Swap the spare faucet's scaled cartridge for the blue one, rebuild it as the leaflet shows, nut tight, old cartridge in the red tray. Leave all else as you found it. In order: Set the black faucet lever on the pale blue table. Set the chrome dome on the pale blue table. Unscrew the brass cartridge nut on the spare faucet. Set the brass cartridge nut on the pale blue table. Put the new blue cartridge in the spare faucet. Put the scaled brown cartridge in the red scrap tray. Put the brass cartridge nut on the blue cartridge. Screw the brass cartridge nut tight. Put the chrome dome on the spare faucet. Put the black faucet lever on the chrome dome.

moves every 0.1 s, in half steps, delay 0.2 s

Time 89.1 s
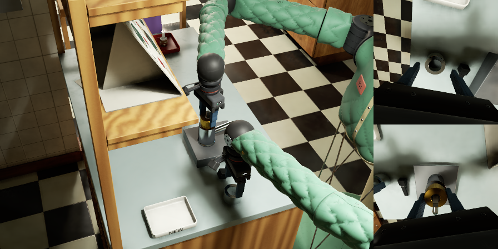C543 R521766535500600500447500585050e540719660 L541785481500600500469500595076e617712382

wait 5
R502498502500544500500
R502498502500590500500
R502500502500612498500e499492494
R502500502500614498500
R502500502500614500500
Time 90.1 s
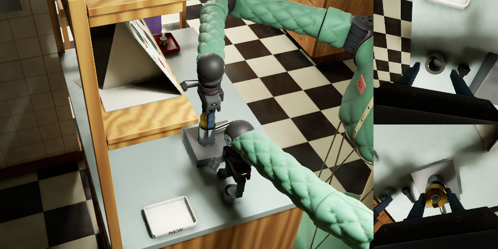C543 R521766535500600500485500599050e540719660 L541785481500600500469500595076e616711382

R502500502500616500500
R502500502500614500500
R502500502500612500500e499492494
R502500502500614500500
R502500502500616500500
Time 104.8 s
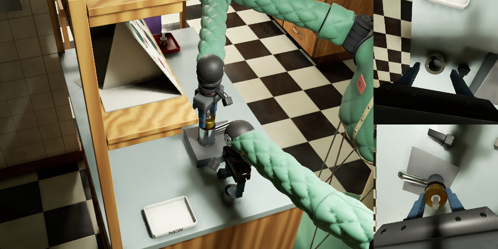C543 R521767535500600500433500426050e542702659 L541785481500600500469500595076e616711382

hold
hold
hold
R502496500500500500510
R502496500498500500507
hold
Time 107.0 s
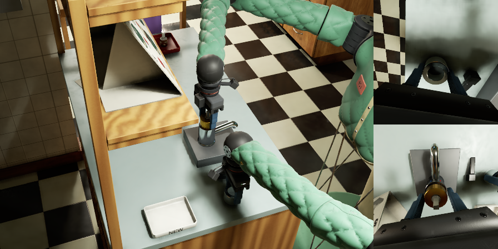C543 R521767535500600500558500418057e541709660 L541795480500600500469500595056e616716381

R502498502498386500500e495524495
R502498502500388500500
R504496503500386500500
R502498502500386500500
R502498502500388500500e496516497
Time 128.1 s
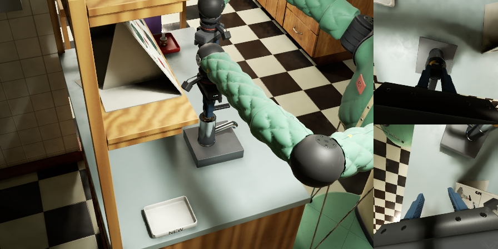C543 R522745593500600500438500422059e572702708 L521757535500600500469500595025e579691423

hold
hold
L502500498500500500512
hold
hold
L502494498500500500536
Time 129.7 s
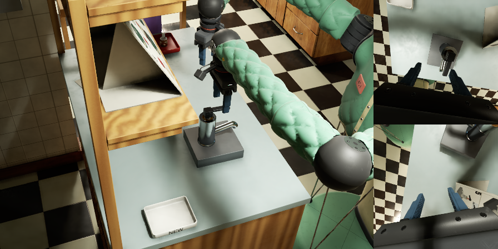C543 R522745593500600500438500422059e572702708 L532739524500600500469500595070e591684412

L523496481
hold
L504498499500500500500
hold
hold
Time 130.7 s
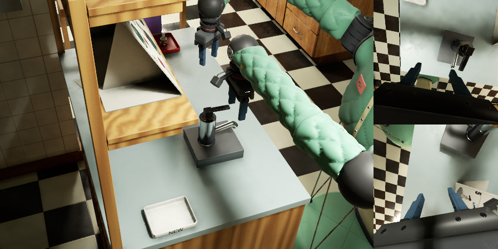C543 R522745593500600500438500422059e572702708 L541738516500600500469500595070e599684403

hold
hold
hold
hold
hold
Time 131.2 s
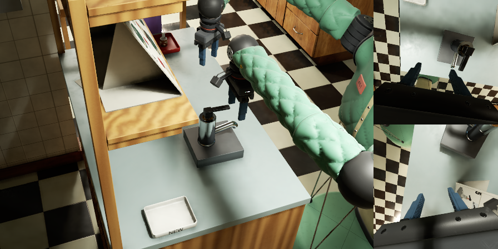C543 R522745593500600500438500422059e572702708 L541738516500600500469500595070e599684403

done
